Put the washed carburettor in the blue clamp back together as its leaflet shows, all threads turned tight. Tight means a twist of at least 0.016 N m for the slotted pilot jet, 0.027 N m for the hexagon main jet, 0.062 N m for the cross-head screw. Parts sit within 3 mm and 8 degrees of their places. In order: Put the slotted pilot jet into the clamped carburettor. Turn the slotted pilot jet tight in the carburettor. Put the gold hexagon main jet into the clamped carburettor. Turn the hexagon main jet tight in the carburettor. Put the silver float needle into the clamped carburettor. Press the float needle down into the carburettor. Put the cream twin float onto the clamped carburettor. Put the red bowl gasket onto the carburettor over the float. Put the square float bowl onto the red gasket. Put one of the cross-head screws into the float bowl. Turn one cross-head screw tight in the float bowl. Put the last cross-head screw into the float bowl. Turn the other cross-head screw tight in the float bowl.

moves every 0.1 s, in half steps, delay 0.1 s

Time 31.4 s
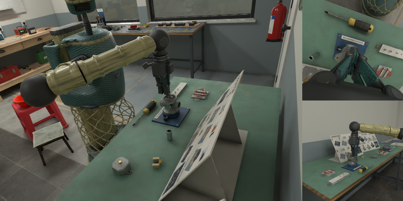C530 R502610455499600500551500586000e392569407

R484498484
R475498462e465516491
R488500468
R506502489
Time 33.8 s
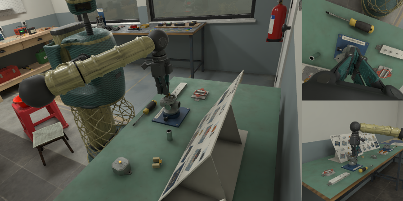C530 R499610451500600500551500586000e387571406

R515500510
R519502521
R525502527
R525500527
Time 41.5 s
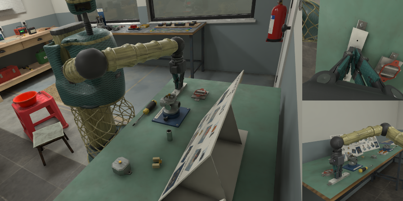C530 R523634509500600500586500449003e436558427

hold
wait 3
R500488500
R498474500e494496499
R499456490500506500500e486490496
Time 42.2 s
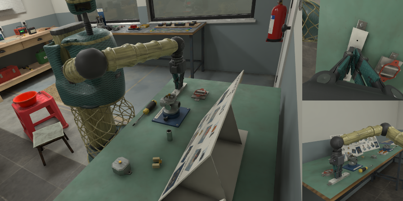C530 R523632509500600500586500449003e435558427

R499448476500514500500
R499444447500530502500
R500446421500546502500e448480481
R501444403500556500500e440484478
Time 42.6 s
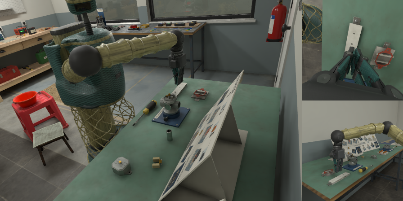C530 R523621500500600500577500436003e427553424

R498444395500562500500e438482480
R494442392500566500500e438480482
R492444390498570500500e440482484
R485456385498580502500e440486484
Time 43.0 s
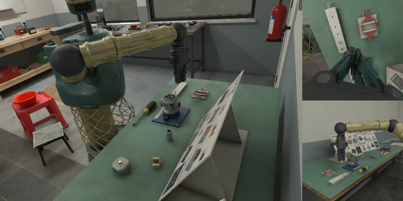C530 R523609477500600501538501408003e413549420

R477468386500588502500e438490484
R472480393498588500500e437492486
R468490407498580500500e443498487
R472504434498562502500e457504488
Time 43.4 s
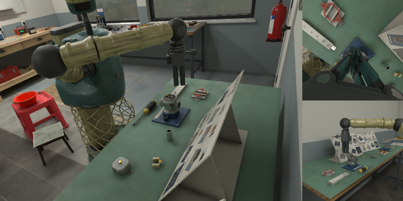C530 R517603451500600501469501405003e400548416

R479514457498544502500
R488524480498522502500
R495524495500508500500
R498516502
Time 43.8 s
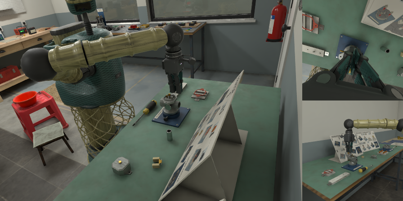C530 R513606444500600500450500413003e396550415

hold
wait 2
R500500502
hold
hold
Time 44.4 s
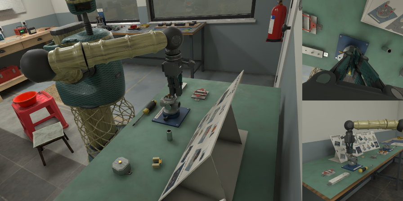C530 R513608445500600500449500414003e396550415

hold
hold
R500506500
R500512500
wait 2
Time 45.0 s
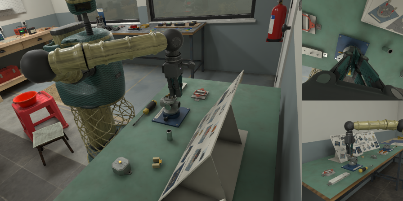C530 R513609444500600500449500414003e396550415

hold
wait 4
R500502500
hold
hold
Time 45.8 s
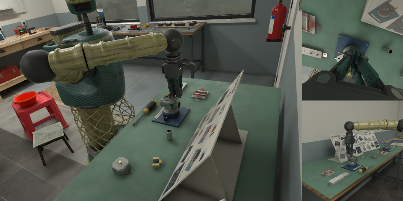C530 R513610444500600500449500414003e396551414

hold
R502500502
hold
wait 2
R500498502
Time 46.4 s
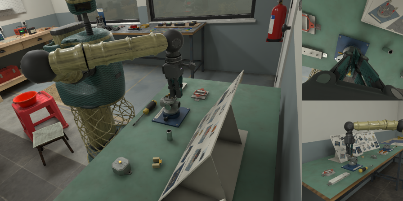C530 R513610444500600500449500414003e396551415

R500496502
hold
hold
R500500500
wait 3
R500500502500500500510
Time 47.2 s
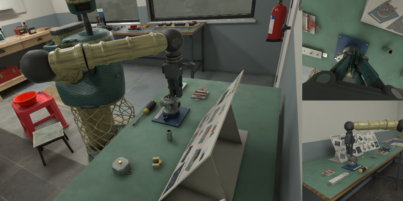C530 R513609444500600500449500414003e396550415

R500500502500500500503
R500496502498500500540
R500490500498500500539
R500486502
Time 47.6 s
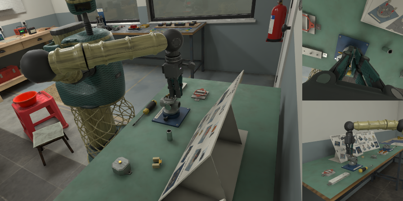C530 R513608444500600499449499414036e396550415

R500484502
R502488500
R502494500e500506498
hold
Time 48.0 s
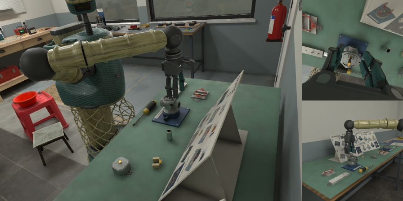C530 R513606444500600499449500414056e396549415

hold
hold
hold
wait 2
R499490504500494498500
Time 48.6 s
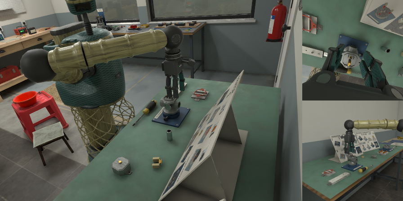C530 R513606444500600499449500414056e396550415

R499482508499486494500
R494482517494464483500
R491490525490440470500e446522481
R484494526491426461500e425546472
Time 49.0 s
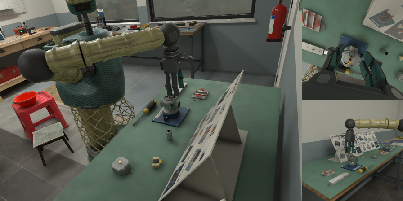C530 R512603448513599497474500403056e389551413

R480496526498418457500e411562468
R479496521503416458500e407578468
R478496515509418459500
R479500507515422462500
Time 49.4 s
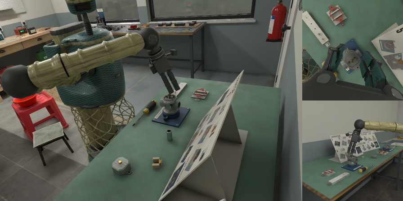C530 R508603452540591515535500406056e371566407

R479500503521424466500
R482500498524428471500
R486504496527432475500e485558490
R487510494523446481500e501548492
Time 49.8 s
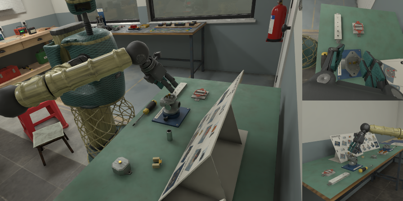C530 R504603452542578546574500433056e362579404

R491518495513470490500
R496516501506488497500
R499508504
hold
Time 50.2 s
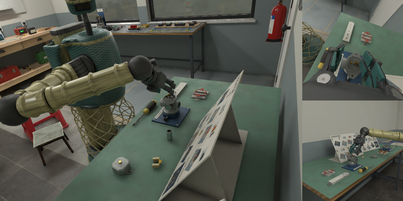C530 R503606452536570561586500449056e362583404

hold
hold
hold
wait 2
R502506502
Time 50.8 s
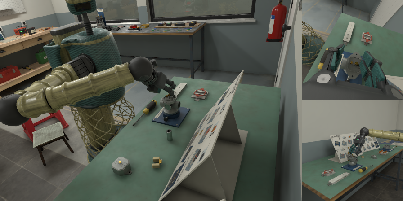C530 R503606452536570561586500449056e362583404

R503512504
R503512504
R502506502
R500504502
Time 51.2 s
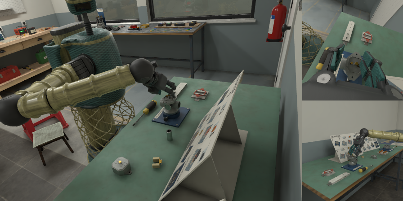C530 R503608452536570561586500449056e363584403

hold
R500502502
hold
R499502504
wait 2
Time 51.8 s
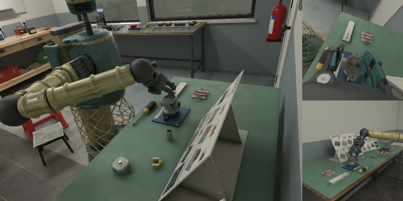C530 R503608452536570561586500449056e363584404

R502500502
R502496502
R500492502
R500490502
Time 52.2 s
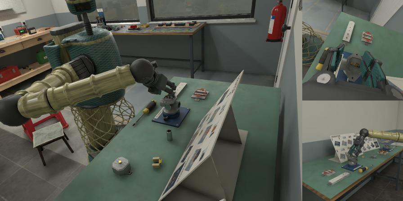C530 R503608452536570561586500449056e363584404

R500490502
hold
hold
R500498500
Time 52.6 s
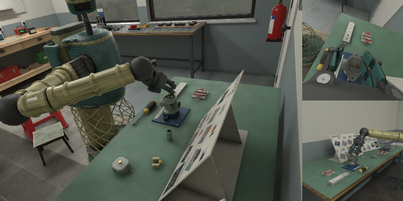C530 R503607452536570561586500449056e363583404

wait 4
R498504500
R497508496
R499508496
R500506500
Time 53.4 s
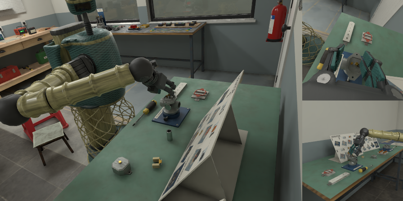C530 R503608452536570561586500449056e362584404

R500504502
hold
R502502502
hold
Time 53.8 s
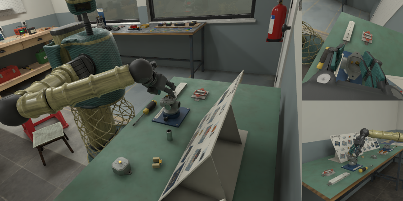C530 R503608452536570561586500449056e362584404

R501502504
R501502506
R503502506
hold
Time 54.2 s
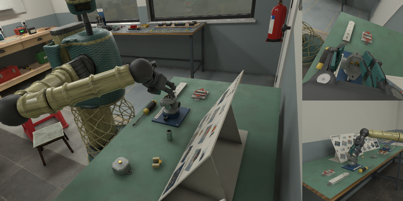C530 R503608452536570561586500449056e362584404

hold
hold
R500498502
R500494502
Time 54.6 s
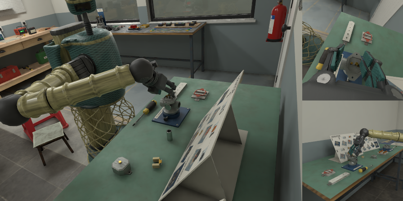C530 R503608452536570561586500449056e363583404

R502492502
R502490502
hold
hold
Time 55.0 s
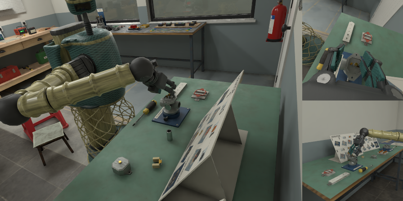C530 R503606452536570561586500449056e363583404

hold
hold
R500498502
hold
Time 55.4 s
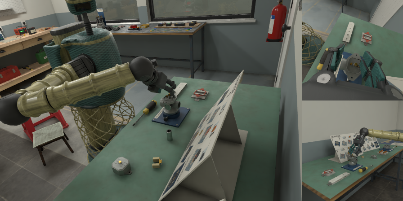C530 R503606452536570561586500449056e363583404

hold
hold
hold
hold
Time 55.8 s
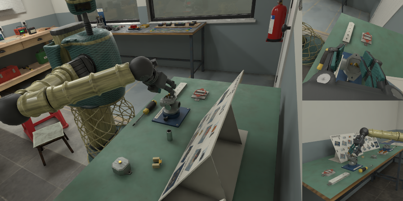C530 R503606452536570561586500449056e363583404

hold
hold
hold
hold
